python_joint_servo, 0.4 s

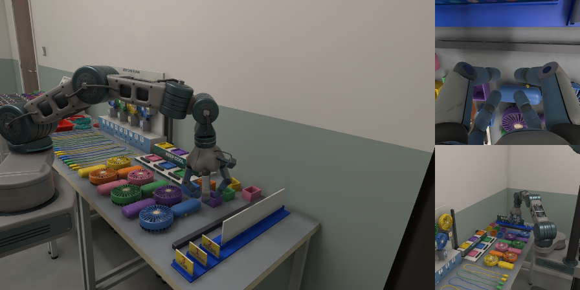R joints -71 125 54 51 -21 70 -172, 475 -236 91, 14 2 -99, -74 67 -9, 37, tips 0 -28 158, 28 0 157, 0 28 157, -28 0 158. Torso joints 551. Base. Camera -7 -760 464, 67 68 -30, 73 -68 7
arm.servo_j([-1.242, 2.179, 0.943, 0.888, -0.368, 1.224, -2.998])
arm.gripper.move(0.037)
arm.move_thumb(0.000, -0.028, 0.158)
arm.move_index(0.028, 0.000, 0.157)
arm.move_middle(0.000, 0.028, 0.157)
arm.move_ring(-0.028, 0.000, 0.158)
torso.move(0.551)
base.move(0.000, 0.000, 0.000)

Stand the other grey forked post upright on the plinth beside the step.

arm.servo_j([-1.135, 2.112, 1.305, 0.286, -0.386, 1.546, -3.001])
arm.move_thumb(0.000, -0.029, 0.158)
torso.move(0.546)
